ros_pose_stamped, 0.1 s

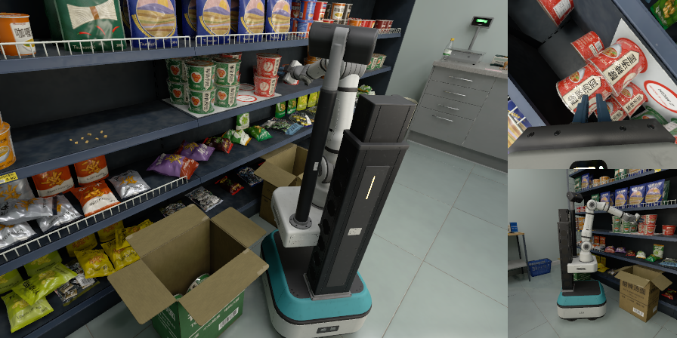R 678 101 990, 91 38 -17, -34 44 -83, 13. Base. Camera -870 520 1330, 84 -17 -52, -16 -98 8
pose: {position: {x: 0.6778, y: 0.1009, z: 0.9903}, orientation: {x: -0.491, y: 0.585, z: -0.193, w: 0.616}}
gripper: {position: 0.0134}
base: {forward: 0.0000, left: 0.0000, turn_left: 0.000}

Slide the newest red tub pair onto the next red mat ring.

pose: {position: {x: 0.6820, y: 0.0938, z: 0.9668}, orientation: {x: -0.415, y: 0.664, z: -0.052, w: 0.620}}
base: {forward: 0.0001, left: 0.0001, turn_left: 0.000}
